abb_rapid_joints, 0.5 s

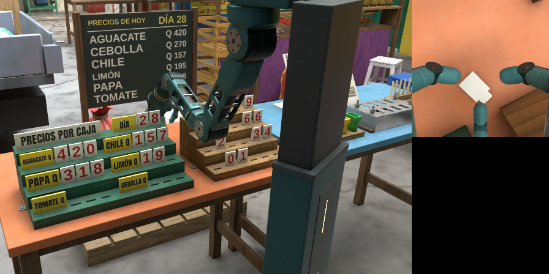R joints 22 24 91 10 -69 136, 572 -220 86, 14 -36 -92, -97 -26 -4, 53, tips 0 -35 140, 30 17 140, -30 17 140. Torso joints 679. Base. Camera -473 965 709, 53 -75 -39, -81 -59 2
MoveAbsJ [21.6,23.9,91.5,10.2,-69.3,136.2], vmax, fine, tool0;
g_MoveTo 52.7;
Set_thumb [0.0,-34.9,139.8];
Set_index [29.8,17.2,140.1];
Set_middle [-30.0,17.3,139.8];
Set_torso [678.8];
Set_base [0.0,0.0,0.0];

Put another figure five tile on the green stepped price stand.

MoveAbsJ [25.6,28.6,76.8,15.3,-68.1,155.9], vmax, fine, tool0;
g_MoveTo 52.8;
Set_thumb [0.0,-35.3,140.5];
Set_index [30.1,17.2,140.2];
Set_middle [-30.1,17.2,140.2];
